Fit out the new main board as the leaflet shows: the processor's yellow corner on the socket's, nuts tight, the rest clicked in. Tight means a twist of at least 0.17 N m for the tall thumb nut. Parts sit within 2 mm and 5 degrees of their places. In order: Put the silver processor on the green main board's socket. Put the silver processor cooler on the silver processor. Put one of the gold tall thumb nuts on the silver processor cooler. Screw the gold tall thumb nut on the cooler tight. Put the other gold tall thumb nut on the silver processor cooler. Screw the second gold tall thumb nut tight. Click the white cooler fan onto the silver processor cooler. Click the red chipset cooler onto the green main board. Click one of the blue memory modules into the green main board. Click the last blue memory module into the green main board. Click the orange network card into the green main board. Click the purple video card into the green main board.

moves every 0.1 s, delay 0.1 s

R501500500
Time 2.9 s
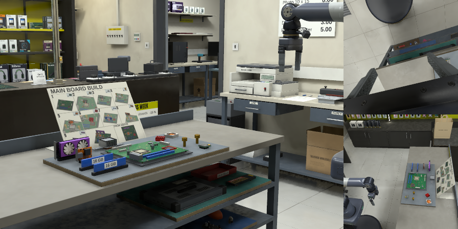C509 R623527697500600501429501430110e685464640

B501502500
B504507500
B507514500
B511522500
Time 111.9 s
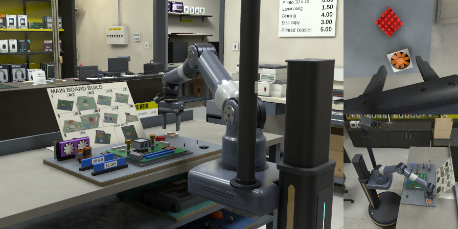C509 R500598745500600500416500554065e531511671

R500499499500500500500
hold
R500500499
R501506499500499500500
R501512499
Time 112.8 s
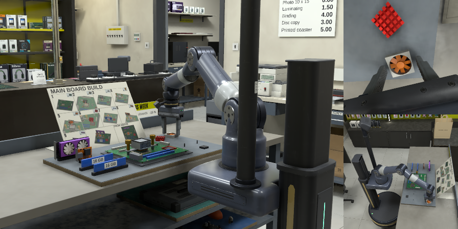C509 R501604745500600500415500553065e531515673

hold
R500499499500500500479
hold
hold
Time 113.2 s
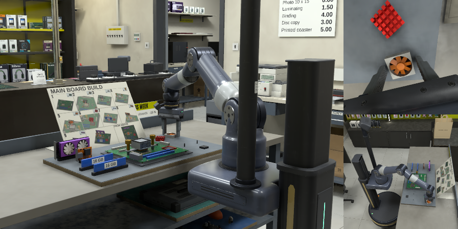C509 R500605745500600500415500553063e530515673

hold
hold
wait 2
R501499500501500500490
hold
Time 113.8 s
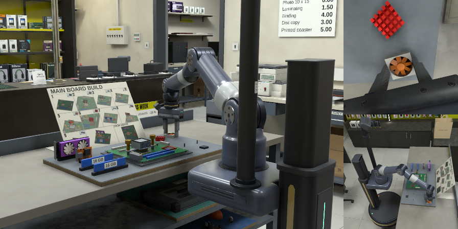C509 R500605745500600500415500553049e530515673

R501499499500500500500
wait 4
R500499499
hold
hold
hold
R501492499
R500485497
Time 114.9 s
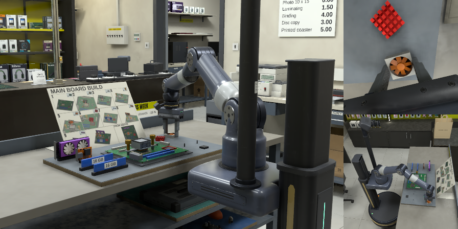C509 R500605745500600501415500553049e530514673

R497476489500501500500
R493472479500502500500
R489474468500503500500
R486480458500504500500
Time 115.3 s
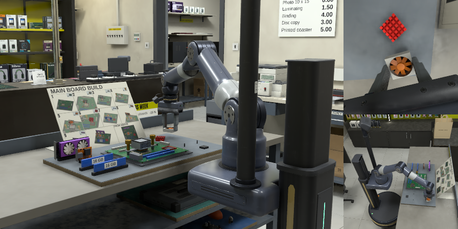C509 R499596741500600501416500554049e531507668

R484486453500504500500
R484489452499503500500
R484490452499503500500
R484489452500503500500
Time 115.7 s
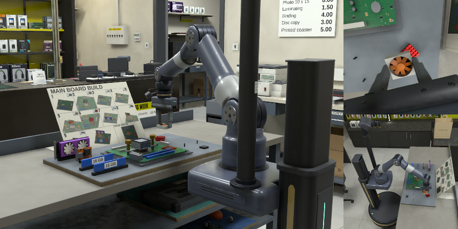C509 R492589721500600501419500559049e529493655

R484489452500503500500
R484490452499504500500
R485490453499504500500
R484490452500503500500
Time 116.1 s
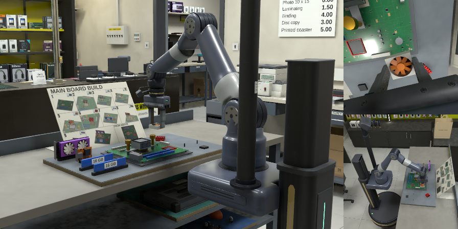C509 R485585700500600501422500563049e528483642

R484490453500503500500
R484490453499503501500
R485491453499503501500
R485493453500504500500
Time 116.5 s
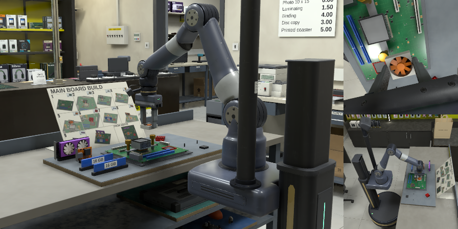C509 R478581679500600501426499567049e528477630

R487504461500503500500
R490514470499502500500
R495517485
R499514495
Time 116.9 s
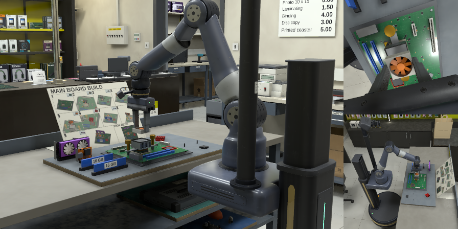C509 R472583662500600501429500570049e527474622

R501508500
hold
hold
hold
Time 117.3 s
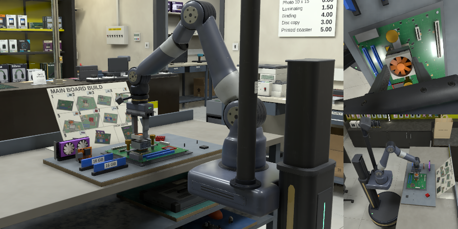C509 R471587661500600500429500570049e525476623

hold
hold
R502499501
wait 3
R501501500
R501503500500501500500
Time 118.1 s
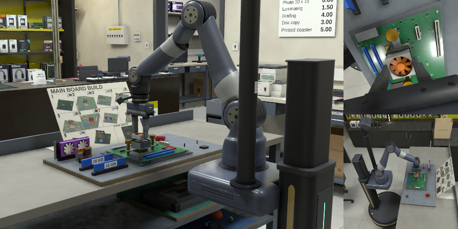C509 R471587661500600500429500570049e525476623

R502505501
R502505500
R501505500
R501505500
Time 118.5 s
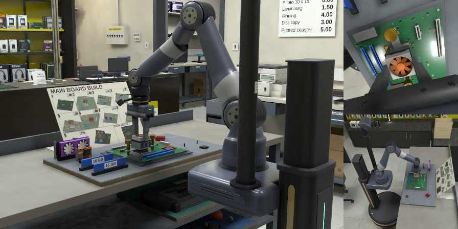C509 R472589661500600500429500571049e524476624

R501505500
R501506500
R501509500
R501511500
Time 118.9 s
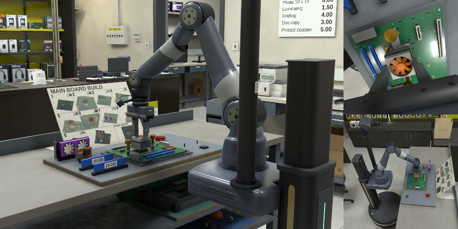C509 R472590661500600500429500571049e523477624

R501513500
R501516500
R501518500
R500500501500500500500
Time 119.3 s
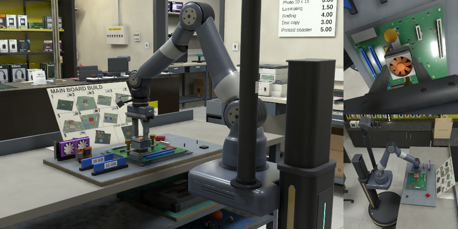C509 R472590661500600500429500571049e523477625

hold
hold
hold
hold
hold
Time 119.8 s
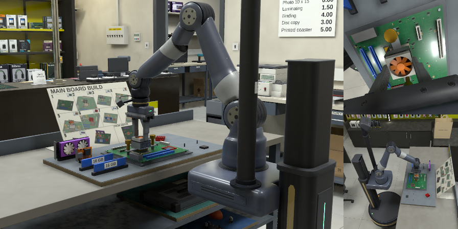C509 R472590661500600500429500571049e523477624

R501499500501500500500
R501498500
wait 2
R501499500500500500511
hold
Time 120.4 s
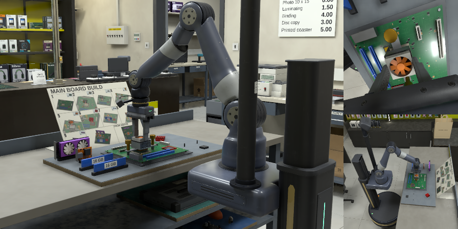C509 R472590661500600500429500571049e524477624

hold
R501499500501500500500
R501498500
R501497500
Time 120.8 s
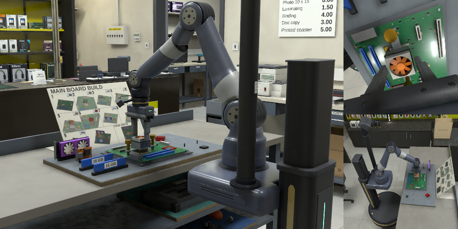C509 R472589661500600501429499571060e524476624

R501492500
R501486501
R502476504500498500500
R504469512500496500492
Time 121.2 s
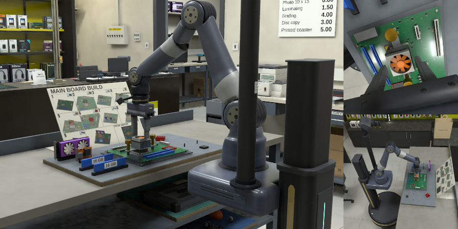C509 R472585662500600501429499571060e527474622

R508480528500492500500
R512497543500489500500
R514508550500487500500
R514511550500487500500
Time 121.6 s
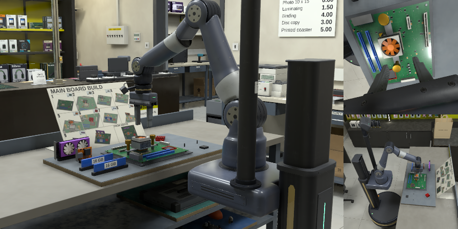C509 R475578673500600501422499562052e528475626

R513512549500488500500
R513512550501487500500
R514511549501487500500
R514511549501487500500
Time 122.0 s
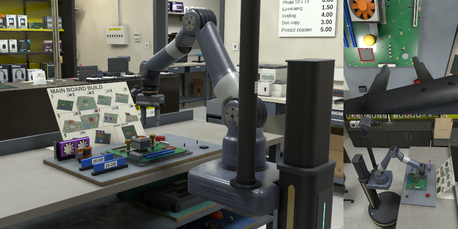C509 R480583695500600501411500546052e526482639

R513511548500488500500
R513513548500488500500
R513516544501488500500
R511517537501489500500
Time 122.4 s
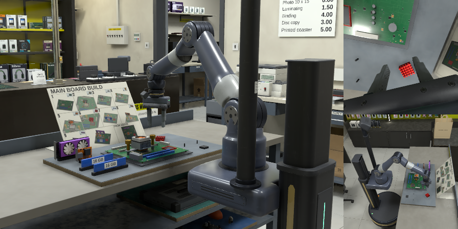C509 R486589717500600500404500528052e526493653

R507517523501492500500
R503514510501496500500
R501507502
hold
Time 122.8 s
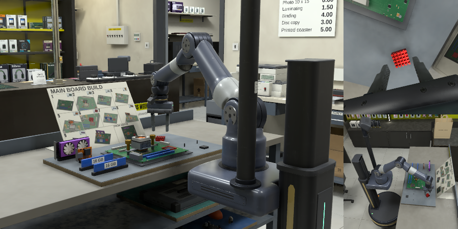C509 R488596728500600501401500516052e526501661

R501500499500500500500
hold
R500500499
R500503498500499500500
R500507498
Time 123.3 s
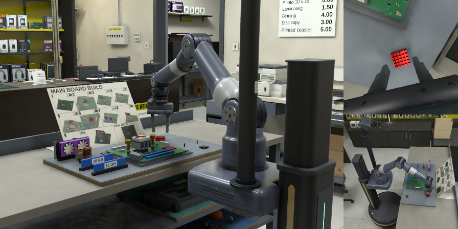C509 R489597728500600501401500516052e525502662

R501512498500499501500
R501515499500499501500
R501513499500499500500
R501509499
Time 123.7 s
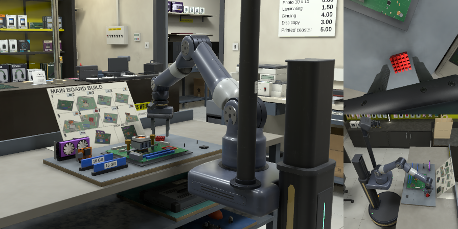C509 R488602728500600501401500514052e525504663

R501504499
R501501500
hold
R500499499500500500479
